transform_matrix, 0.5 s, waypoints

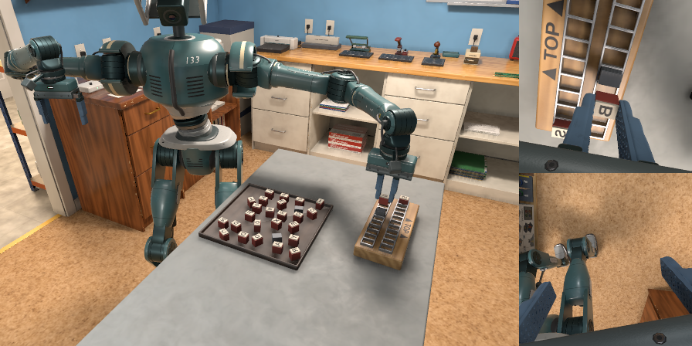R 271 -310 1076, 0 0 -100, 0 -100 0, 110. L 423 626 948, -2 0 -100, -40 -92 1, 23. Base. Camera 1263 375 1488, -86 -8 -50, -9 100 -1
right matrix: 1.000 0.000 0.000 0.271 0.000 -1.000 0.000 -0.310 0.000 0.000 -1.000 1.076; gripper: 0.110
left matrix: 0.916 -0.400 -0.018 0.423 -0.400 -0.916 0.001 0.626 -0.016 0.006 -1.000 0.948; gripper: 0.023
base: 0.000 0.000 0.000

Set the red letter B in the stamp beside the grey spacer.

right matrix: 1.000 -0.001 0.000 0.271 -0.001 -1.000 0.000 -0.310 0.000 0.000 -1.000 1.076
left matrix: 0.916 -0.400 -0.017 0.422 -0.400 -0.916 0.001 0.626 -0.016 0.006 -1.000 0.927; gripper: 0.014
